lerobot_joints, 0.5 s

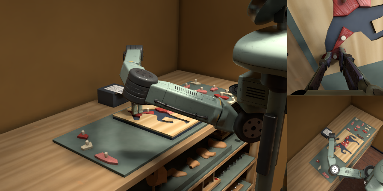R joints -44 108 87 94 71 92 58, 748 -48 55, -1 0 -100, -95 32 0, 21. Torso joints 585. Base. Camera -169 979 617, 61 -72 -34, -76 -65 0
{"j1.pos": -43.8, "j2.pos": 108.1, "j3.pos": 86.7, "j4.pos": 93.9, "j5.pos": 71.3, "j6.pos": 92.0, "j7.pos": 57.7, "grip.pos": 18, "t1.pos": 585.2, "forward.pos": 0.0, "left.pos": 0.0, "turn_left.pos": 0.0}

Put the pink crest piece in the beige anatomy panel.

{"j1.pos": -45.6, "j2.pos": 110.5, "j3.pos": 83.7, "j4.pos": 93.0, "j5.pos": 68.7, "j6.pos": 94.8, "j7.pos": 58.3, "grip.pos": 22, "t1.pos": 585.2, "forward.pos": 0.0, "left.pos": 0.0, "turn_left.pos": 0.0}
